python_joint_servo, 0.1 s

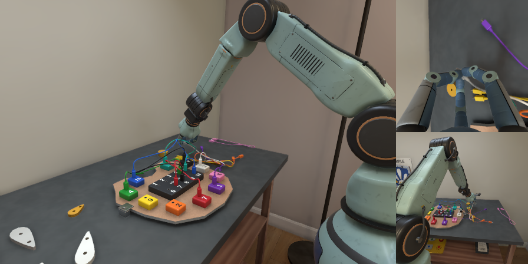R joints 13 36 96 87 -12 112, 623 -214 824, 54 -37 -75, -62 43 -66, 2, tips 0 -6 143, 10 2 144, -11 2 145. Torso joints 189. Base. Camera 34 569 1143, 53 -80 -27, -83 -56 3
arm.servo_j([0.228, 0.630, 1.672, 1.510, -0.216, 1.954])
arm.gripper.move(0.002)
arm.move_thumb(0.000, -0.006, 0.143)
arm.move_index(0.010, 0.002, 0.144)
arm.move_middle(-0.011, 0.002, 0.145)
torso.move(0.189)
base.move(0.000, 0.000, 0.000)

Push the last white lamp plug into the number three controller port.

arm.servo_j([0.215, 0.582, 1.721, 1.559, -0.262, 1.871])
arm.gripper.move(0.019)
arm.move_thumb(0.000, 0.009, 0.133)
arm.move_index(-0.020, -0.008, 0.121)
arm.move_middle(0.020, -0.009, 0.121)
